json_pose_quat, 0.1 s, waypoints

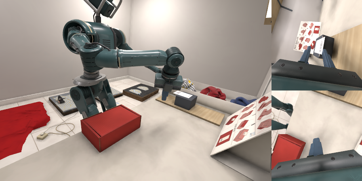R 559 -258 979, -7 34 -94, 98 20 -1, 0. L 591 146 922, 58 -80 -18, -19 9 -98, 39. Base. Camera 597 -830 1223, -28 89 -37, 94 33 7
{"right": {"position": [0.559, -0.258, 0.979], "rotation": [0.138, -0.625, -0.761, -0.110], "gripper": 0.000}, "left": {"position": [0.591, 0.146, 0.922], "rotation": [0.166, -0.273, 0.718, -0.618], "gripper": 0.039}, "base": [0.000, 0.000, 0.000]}

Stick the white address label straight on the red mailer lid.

{"right": {"position": [0.559, -0.257, 0.979]}, "left": {"position": [0.593, 0.143, 0.907], "rotation": [0.166, -0.274, 0.718, -0.617]}}
